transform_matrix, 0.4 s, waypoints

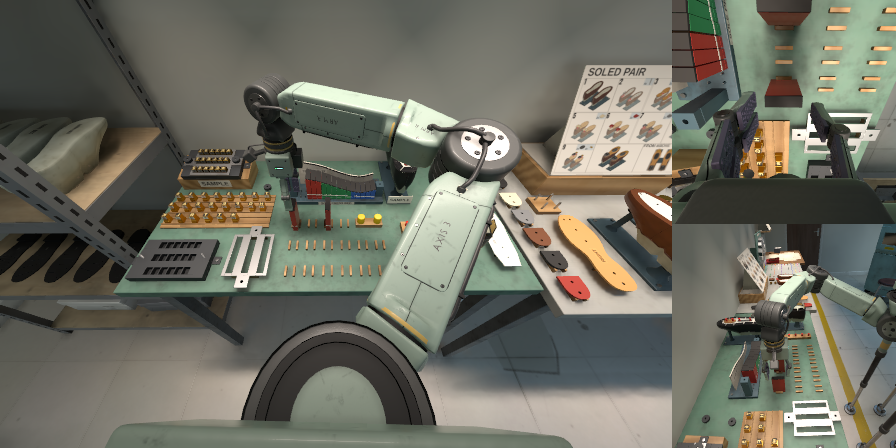R 677 135 125, 0 0 -100, -100 -3 0, 63. Base. Head 1 50. Camera 233 2 543, 64 1 -77, 2 -100 0
matrix: 0.028 -1.000 0.002 0.677 -1.000 -0.028 0.002 0.135 -0.001 -0.002 -1.000 0.125; gripper: 0.063
base: 0.000 0.000 0.000
head: 0.020 0.878

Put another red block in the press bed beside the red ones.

matrix: 0.028 -1.000 0.002 0.678 -1.000 -0.028 0.002 0.135 -0.002 -0.002 -1.000 0.087; gripper: 0.058
